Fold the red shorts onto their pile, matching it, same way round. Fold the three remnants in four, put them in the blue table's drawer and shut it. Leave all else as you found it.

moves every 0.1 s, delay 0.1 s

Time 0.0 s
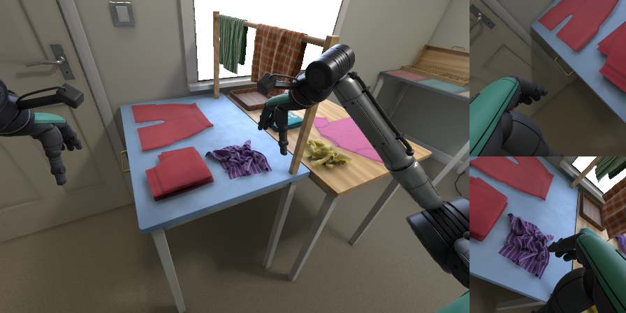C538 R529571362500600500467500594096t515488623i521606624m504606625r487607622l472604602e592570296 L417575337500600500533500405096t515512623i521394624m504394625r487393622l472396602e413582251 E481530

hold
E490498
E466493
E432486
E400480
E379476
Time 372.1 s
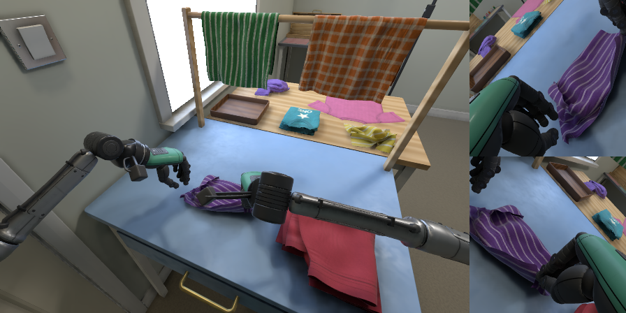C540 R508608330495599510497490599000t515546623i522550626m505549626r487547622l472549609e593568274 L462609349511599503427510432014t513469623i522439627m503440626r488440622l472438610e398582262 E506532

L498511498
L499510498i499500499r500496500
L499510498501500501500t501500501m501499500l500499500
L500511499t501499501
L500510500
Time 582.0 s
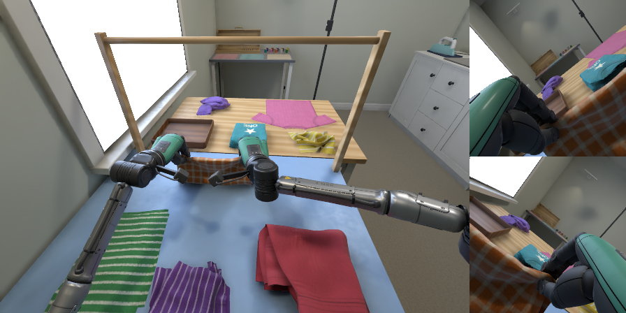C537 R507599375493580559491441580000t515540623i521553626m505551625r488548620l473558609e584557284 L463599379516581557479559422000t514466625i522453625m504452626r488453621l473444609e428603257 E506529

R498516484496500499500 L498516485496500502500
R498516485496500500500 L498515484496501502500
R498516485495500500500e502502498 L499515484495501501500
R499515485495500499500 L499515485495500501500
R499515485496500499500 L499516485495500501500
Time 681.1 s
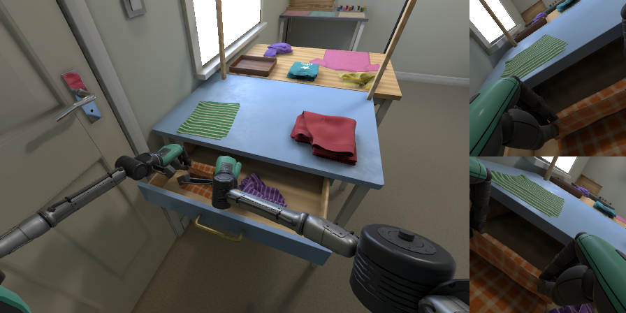C544 R485636366486592537518466592000t514539625i517551626m504549626r487547622l472549609e551576273 L454636377526593527468535412000t515462625i521449626m505451626r487453622l473451609e397578270 E514536

R496511490497499500500e499502499 L496511490498500501500
R497509493e499500500 L497509493498500501500
R498506495498500500500 L498507495498501501500
R498505495498500500500 L498505496498501501500
R498506495498499500500 L498505496498500501500
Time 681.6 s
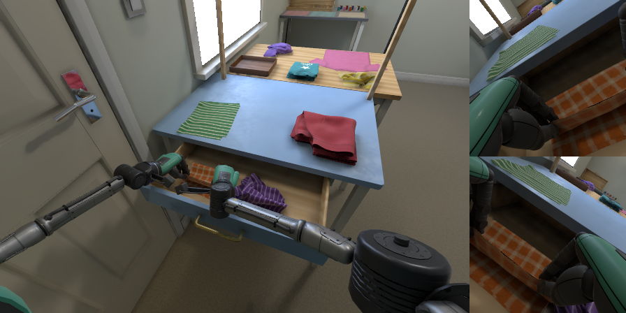C544 R483641361486593533517469594000t514539625i517551626m504549626r487547622l472549609e550577272 L452641373524594524467531411000t515462625i521449626m505451626r487453622l473451609e396578268 E514536

R499506496497499500500 L499506495497500501500
R499505496 L499505496
R499503497 L499503498
hold
hold
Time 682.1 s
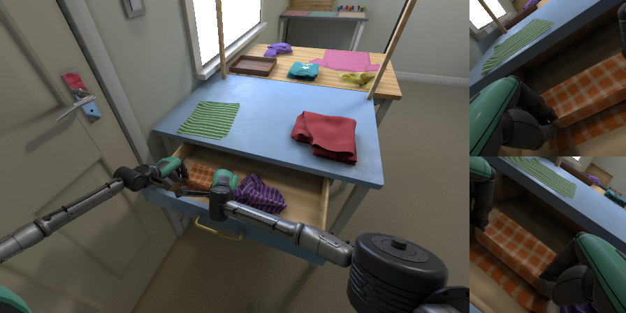C544 R482644359486594530516473595000t514539625i517551626m504549626r487547622l472549609e550578271 L451644371523595521466528410000t515462625i521449626m505451626r487453622l473451609e396578268 E514536

hold
R500500499497500501500 L500500499498500501500
R499501498495499501500 L499500497496501502500
R499501497495499501500 L499501497495501502500
R499501497495499501500 L499501497495501502500
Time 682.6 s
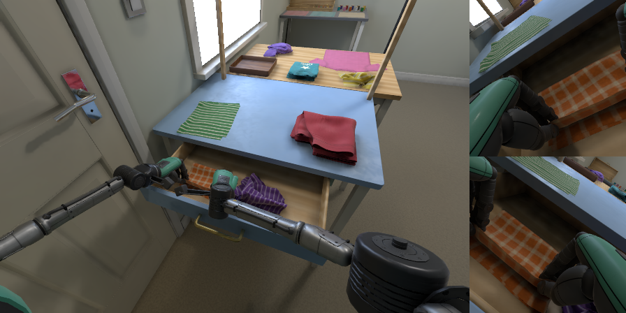C544 R482645358485596525516477596000t514539625i517551626m504549626r487547622l472549609e550578271 L451644370521596517465524409000t515462625i521449626m505451626r487453622l473451609e396577268 E514536

R499501497495499500500 L499501497495501502500
R499501498495499500500 L499501498495501502500
R499501498
hold
hold
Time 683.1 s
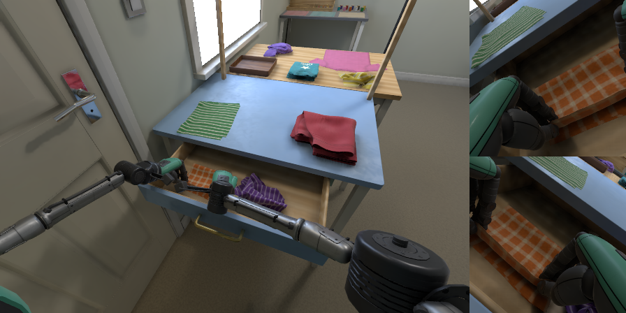C544 R481645356484597518515484598000t514539625i517552626m504549626r487547622l472549609e549577271 L451645369519598509464516408000t515462625i521449626m505451626r487453622l473451609e396576270 E514536

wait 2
R500499500499500500500t503520492i503487495m501494497r500502500l500501501 Lt502480492i498512495m500505497r500498500l499498501
Rt502508496i504497498m500503498r500508500l499507501 L500499499499500501500t501492496i499501498m499496498r500491501l497492501
R500499500499500500500t501493499i502510500m500515501r499515500l500516501 Lt500506499i500489500m499484501r499485501l499484501
R500499500499500500500t500488500i501515500m500513500r500517500l500517500 L500499499499500500500t501511500i500489499m500486500r500481501l501483500
R500499500499499500500t500486500i500516499m500514499 L500499499498500500500t501515501i500485500m500485500r500488500
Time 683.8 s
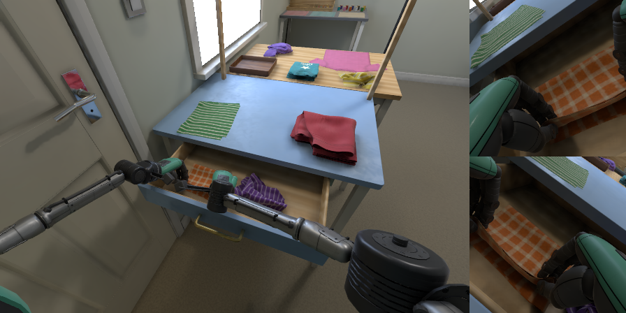C544 R482645356484597517515486598003t515538624i521555625m504557626r487557622l471559610e549577272 L451645368518598508463515408003t515462623i521444625m504443626r487443622l471440610e396576271 E514536

R500499499498499500500t500491501i501509500m500506499r501507500l501506499 Lt500509501i500492500m500494499r501494499l501494499
Rt500497500i500502500 L500499499499500501500t500503500
R500498499499500501500 L500499499499500501500
R500496500t500501500l500501500 L500496500
R500495500499500500500 L499495500499500500500
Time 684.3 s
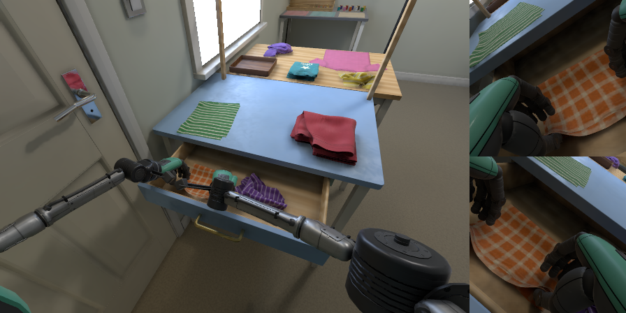C544 R481645356483597514514488598025t515527624i521567625m504566625r488567622l472568609e550577272 L450645368517598506463512408025t515473624i521433625m504433625r488434621l472432609e396576271 E514536

R499494499 L499494499
R499494499499500500500 L500494499499500500500
R500494500499500500500 L500494500
R501492500 L501491500
R502484501501500500500 L502483501501500500500
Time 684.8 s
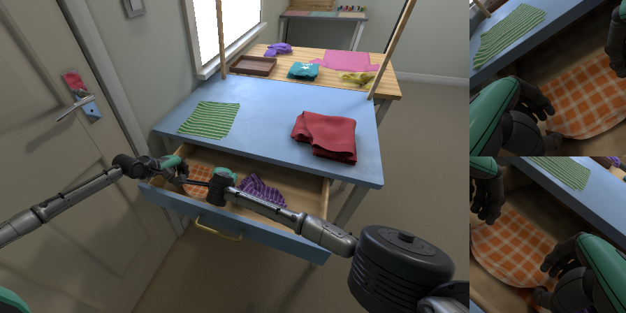C544 R481641356483598513514490598024t515527625i521566625m504566625r488567622l472569609e550576273 L450642368517598505463511408025t515473624i521433625m504433625r488434621l472431609e395574271 E514536

R504475503503500500500e512492506 L502475503503500499500e493489501
R505471504504501499500e514490507 L503470505504500498500
R505470503504501499500e512491506 L503469505504500498500
R505470504504501500500e511492504 L503470504504499499500
R504472504504501500500e509492504 L503472504504499499500
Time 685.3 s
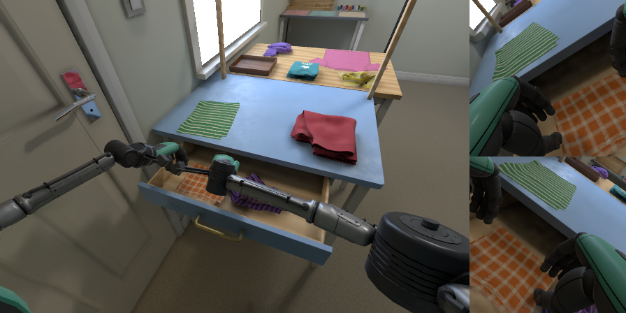C544 R483627358484597519515484598024t515527625i521566625m504566625r488567622l472569609e556572275 L452627370519598511464517408025t515473624i521433625m504433625r488434621l472431609e391569271 E514536

R502483502 L502484502
R500494500501500500500 L501494501
L500499500
hold
hold
hold
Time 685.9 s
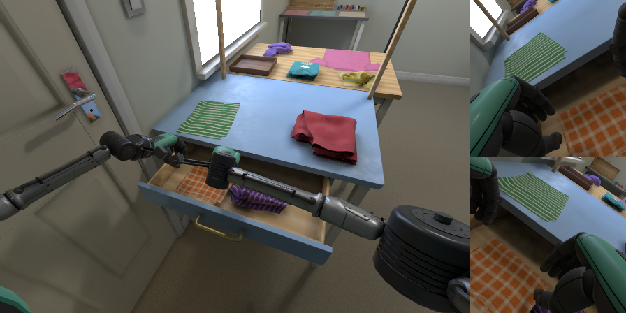C544 R484621359484596522516480597024t515527625i521566625m504566625r488567622l472569609e559570276 L452621371520597513465520409025t515473624i521433625m504433625r488434621l472431609e390567271 E514536

R506497488504501499500 L508493509505499498500
R511494477509502499500 L515486519511497497500
R513493472511502499500 L518483523513496497500
R512493471511502499500 L518482523513496497500
R512493472511502498500 L518483522513496497500
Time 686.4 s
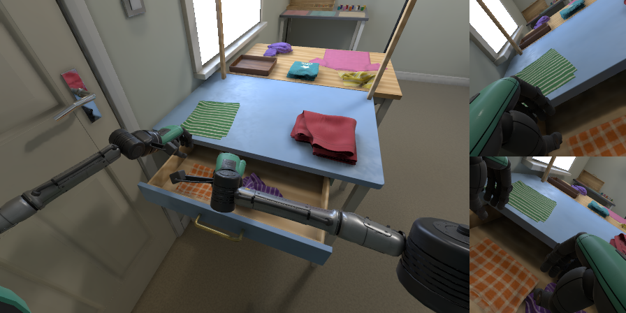C544 R489618350486593535518468593024t515527625i521566625m504566625r488567622l472569609e567573273 L458615379523593528470534411025t515473624i521433625m504433625r488434621l472431609e394572272 E514536

R512494473510502498500e518505491 L517485523512496497500
R511496477508502499500e516503492 L519493527508497498500
R511498481507501499500e513503492 L521499531
R511500484506501499500e512504492 L522503533
R511500484506501499500e511504493 L522504533
